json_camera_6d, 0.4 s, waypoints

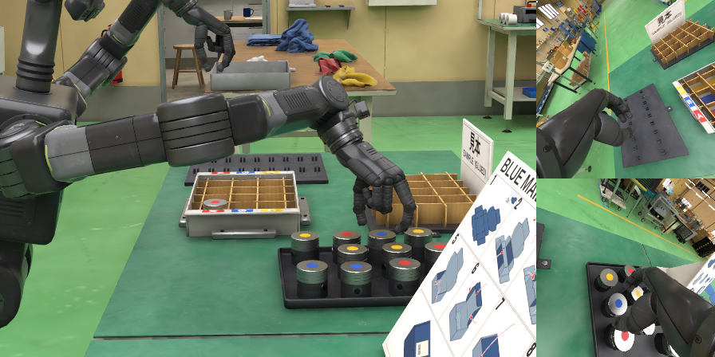R 189 71 1365, 4 97 24, 80 11 -59, 58, tips 15 10 124, 23 84 125, 7 83 125, -10 40 66, -21 39 59. L -123 -258 1870, 1 97 25, -99 6 -16, 13, tips 15 -32 124, 23 -61 125, 6 -61 125, -10 -40 65, -21 -39 60. Base. Camera 486, -2 -97 -26
{"right": {"position": [0.189, 0.071, 1.365], "rotation": [0.598, -0.217, 0.772, 0.801, 0.115, -0.588], "gripper": 0.058, "thumb": [0.015, 0.010, 0.124], "index": [0.023, 0.084, 0.125], "middle": [0.007, 0.083, 0.125], "ring": [-0.010, 0.040, 0.066], "little": [-0.021, 0.039, 0.059]}, "left": {"position": [-0.123, -0.258, 1.870], "rotation": [0.166, 0.247, -0.955, -0.986, 0.056, -0.157], "gripper": 0.013, "thumb": [0.015, -0.032, 0.124], "index": [0.023, -0.061, 0.125], "middle": [0.006, -0.061, 0.125], "ring": [-0.010, -0.040, 0.065], "little": [-0.021, -0.039, 0.060]}, "base": [0.000, 0.000, 0.000]}

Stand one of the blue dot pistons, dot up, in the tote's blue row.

{"right": {"position": [0.190, 0.089, 1.369], "rotation": [0.598, -0.217, 0.772, 0.801, 0.115, -0.588], "gripper": 0.059, "thumb": [0.015, 0.010, 0.124], "index": [0.023, 0.084, 0.125], "middle": [0.007, 0.083, 0.125], "ring": [-0.010, 0.040, 0.065], "little": [-0.021, 0.039, 0.059]}, "left": {"position": [-0.123, -0.258, 1.871], "rotation": [0.166, 0.247, -0.955, -0.986, 0.056, -0.157], "gripper": 0.013, "thumb": [0.015, -0.033, 0.124], "index": [0.023, -0.061, 0.125], "middle": [0.006, -0.061, 0.125], "ring": [-0.010, -0.040, 0.066], "little": [-0.021, -0.039, 0.059]}, "base": [0.000, 0.000, 0.000]}
